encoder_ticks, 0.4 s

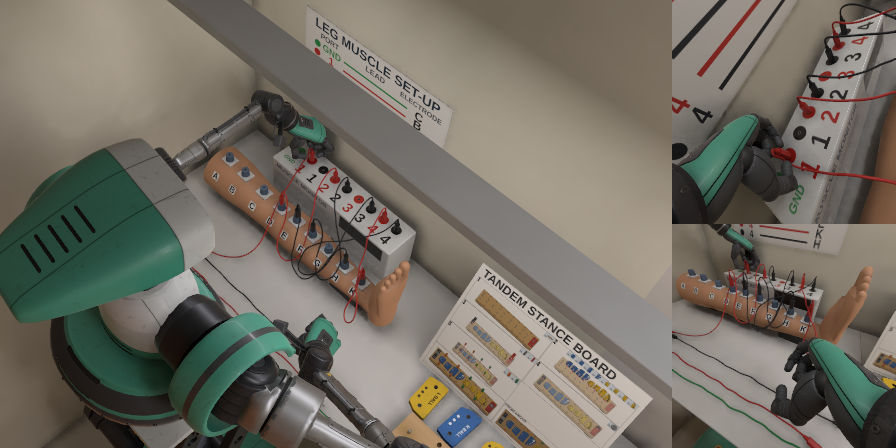R joints 57 68 -112 133 -9 -35 116, 278 -79 938, -7 50 -86, 99 14 0, 11, tips 17 28 106, 17 66 108, 6 44 74, -10 40 66, -22 39 60. L joints 46 21 -18 49 52 -62 -44, 633 266 959, 1 0 -100, -80 60 -1, 12, tips 18 -28 107, 17 -66 108, 6 -44 74, -10 -40 66, -21 -39 62. Torso joints 418. Base. Camera -258 -614 2420, 44 38 -81, 71 -70 6
2698,2822,778,3559,1947,1647,3367,11,17,28,106,17,66,108,6,44,74,-10,40,66,-22,39,60,2571,2288,1849,2603,2640,1338,1542,12,18,-28,107,17,-66,108,6,-44,74,-10,-40,66,-21,-39,62,418,0,0,2048

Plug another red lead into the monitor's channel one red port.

2698,2820,778,3558,1949,1647,3366,12,18,28,106,18,66,108,6,43,74,-10,40,66,-21,39,60,2566,2287,1845,2626,2600,1347,1631,4,18,-33,106,18,-61,108,6,-44,74,-10,-40,65,-21,-39,60,418,0,0,2048
